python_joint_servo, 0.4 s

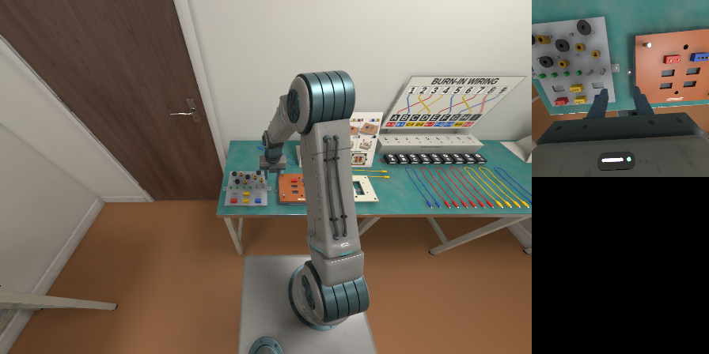R joints -12 34 2 110 -2 36 16, 527 113 924, 0 0 -100, -1 -100 0, 43. Torso joints 565. Base. Camera 0 149 1571, 63 -1 -78, -1 -100 0
arm.servo_j([-0.205, 0.598, 0.042, 1.916, -0.039, 0.633, 0.278])
arm.gripper.move(0.043)
torso.move(0.565)
base.move(0.000, 0.000, 0.000)

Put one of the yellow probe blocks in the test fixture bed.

arm.servo_j([-0.398, 0.667, 0.037, 1.872, -0.034, 0.608, 0.461])
